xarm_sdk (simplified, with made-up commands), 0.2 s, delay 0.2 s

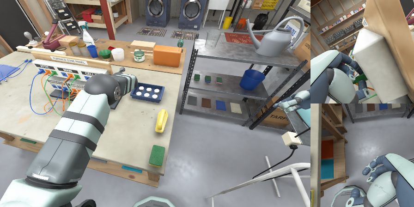R 463 -333 349, -19 79 -58, 59 -38 -72, 20, tips 14 17 90, 14 62 91, 5 37 63, -8 34 55. L 644 422 196, 39 42 -82, 11 -90 -41, 0, tips 9 -31 88, 16 -47 92, 6 -37 52, -9 -36 47. Base. Head 10 49. Camera 125 13 679, 65 11 -75, 17 -99 0
right.set_servo_cartesian([462.6, -333.1, 348.8, -129.0, -23.0, 31.4])
right.set_gripper_position(210)
right.move_thumb(13.6, 17.0, 90.3)
right.move_index(13.9, 62.1, 91.3)
right.move_middle(5.3, 36.9, 62.5)
right.move_ring(-8.2, 34.1, 55.2)
left.set_servo_cartesian([644.2, 422.1, 196.2, -153.2, -23.2, -4.4])
left.set_gripper_position(0)
left.move_thumb(8.7, -30.5, 88.0)
left.move_index(15.7, -47.4, 91.9)
left.move_middle(5.7, -37.4, 52.4)
left.move_ring(-9.1, -36.3, 46.6)
base.move(0.0, 0.0, 0.0)
head.move(9.6, 48.8)

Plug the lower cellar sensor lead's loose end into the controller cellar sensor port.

right.set_servo_cartesian([465.6, -333.3, 347.7, -128.9, -23.0, 31.3])
right.set_gripper_position(212)
right.move_thumb(13.7, 16.8, 90.3)
right.move_index(14.0, 62.2, 91.3)
right.move_middle(5.3, 36.9, 62.7)
right.move_ring(-8.2, 34.1, 55.3)
left.set_servo_cartesian([648.2, 419.3, 194.4, -153.2, -23.1, -4.9])
left.move_thumb(17.5, -50.9, 75.6)
left.move_index(20.5, -24.3, 72.9)
left.move_middle(5.7, -37.5, 52.3)
left.move_ring(-8.6, -36.0, 46.9)
base.move(0.0, -0.1, -0.1)
